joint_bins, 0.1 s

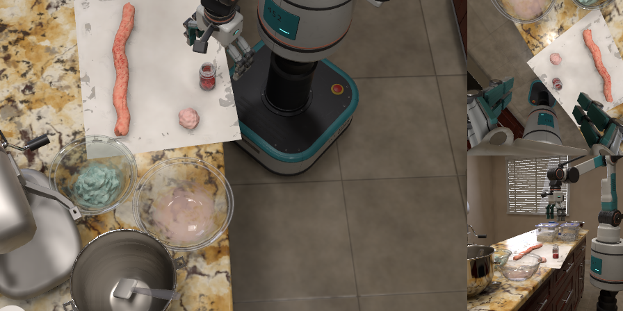R joints -12 8 112 0 90 11, 536 110 260, -1 0 -100, 2 -100 0, 120. Torso joints 151. Camera 1175 651 1537, -34 -25 -91, -66 75 4

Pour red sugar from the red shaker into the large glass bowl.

127 130 129 128 132 118 255 128
